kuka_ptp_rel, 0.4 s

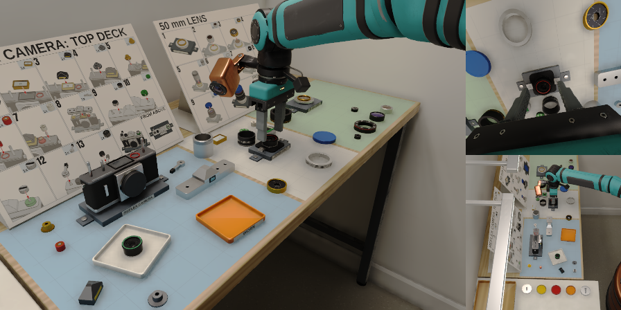R joints 32 19 87 0 74 -31, 724 -412 52, 0 0 -100, 1 100 0, 56. Camera 305 229 419, 56 -67 -49, -77 -64 -1

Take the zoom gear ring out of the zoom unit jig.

PTP_REL {A1 -0.01, A2 0.24, A3 1.04, A4 0.00, A5 -1.27, A6 0.01}
